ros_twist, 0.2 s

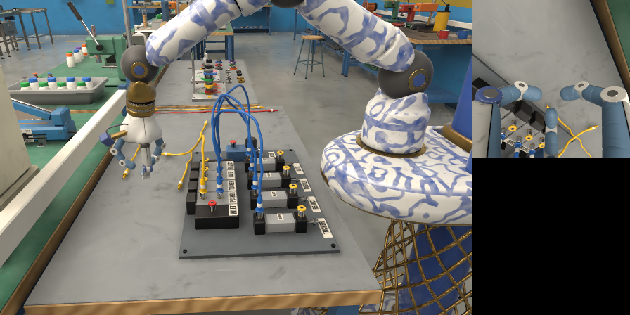R 663 23 923, 13 -9 -99, 37 -92 13, 29, tips 0 -23 133, 20 11 133, -20 11 133. Base. Camera 479 742 1309, -5 -89 -45, -100 6 -1

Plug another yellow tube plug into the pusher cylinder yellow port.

twist: {linear: {x: 0.043, y: -0.033, z: 0.014}, angular: {x: -0.25, y: 0.02, z: 1.22}}
gripper: {position: 0.029}
thumb: {thumb_x: 0.000, thumb_y: 0.000, thumb_z: 0.000}
index: {index_x: 0.000, index_y: 0.000, index_z: 0.000}
middle: {middle_x: 0.000, middle_y: 0.000, middle_z: 0.000}
cmd_vel: {linear: {x: 0.000, y: 0.000}, angular: {z: 0.00}}
